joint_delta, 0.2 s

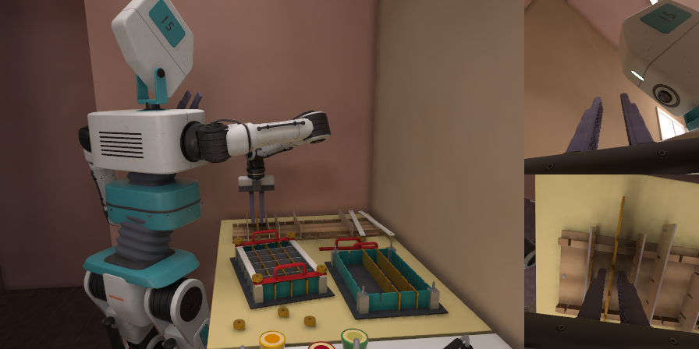R joints 97 42 -114 117 -94 70 42, 389 -168 867, 0 0 -100, 54 -84 0, 20. L joints 14 11 -31 139 -49 32 -52, 233 -26 1329, -14 -65 74, -92 36 14, 30. Torso joints 382. Base. Camera -838 -883 1347, 85 48 -21, 48 -87 -3

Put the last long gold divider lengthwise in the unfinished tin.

R497500499500496497501500 B500500500
